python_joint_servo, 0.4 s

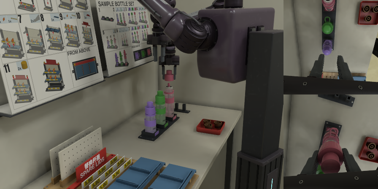R joints 110 22 -116 91 -70 18 -155, 514 -94 255, 1 0 -100, -73 -69 -1, 49. L joints 134 21 -114 109 -71 36 106, 428 58 385, 0 1 -100, -94 -35 0, 28. Torso joints 880. Base. Camera -659 1030 632, 75 -59 -28, -63 -78 -3
right.servo_j([1.920, 0.377, -2.033, 1.595, -1.226, 0.306, -2.702])
right.gripper.move(0.049)
left.servo_j([2.330, 0.359, -1.991, 1.894, -1.234, 0.623, 1.850])
left.gripper.move(0.028)
torso.move(0.880)
base.move(0.000, 0.000, 0.000)

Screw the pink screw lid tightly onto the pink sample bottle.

right.servo_j([1.890, 0.366, -2.040, 1.595, -1.204, 0.279, -2.688])
right.gripper.move(0.040)
